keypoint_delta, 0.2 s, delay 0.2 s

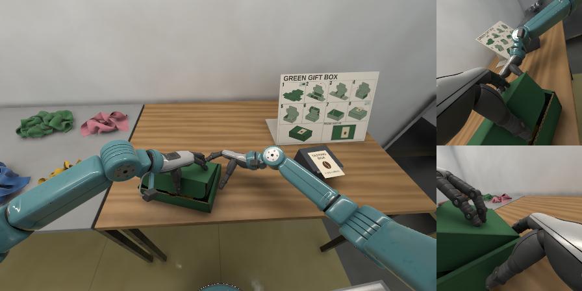R -18 527 353, -71 59 -39, -52 -5 85, 96, tips 16 -12 123, 21 104 124, 4 106 126. L -82 460 291, 21 98 2, -70 16 -69, 94, tips 15 9 124, 21 -100 125, 4 -101 125. Base. Head -8 47. Camera 1360, 0 73 68, 100 0 0

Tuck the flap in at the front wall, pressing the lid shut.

R499500499501501499500501499t500500500i501489503m500500499 L500502500512499513491502491t499495501i500501500m500500500 B500500500
